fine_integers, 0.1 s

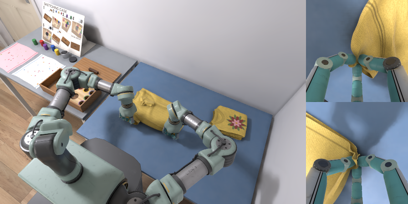R 494 -139 21, 0 0 -100, -100 -1 0, 3, tips 0 -10 143, 8 4 142, -8 4 143. L 444 109 44, 0 0 -100, 100 1 0, 3, tips 0 10 143, 9 -4 142, -8 -4 142. Base. Camera -24 -304 1016, 53 30 -79, 50 -86 1
49409,-13914,2116,22280,-22141,-43,295,0,-1046,14313,805,411,14244,-789,418,14252,44359,10886,4362,-22153,-22275,36,331,0,1022,14303,879,-435,14243,-786,-423,14245,0,0,0

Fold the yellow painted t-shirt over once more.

49687,-13960,2671,22281,-22129,-51,1003,0,642,13294,-1487,-789,12531,1396,-781,12626,45385,10813,6140,-22174,-22184,40,936,0,-624,13288,-1398,768,12552,1399,796,12545,25,0,0
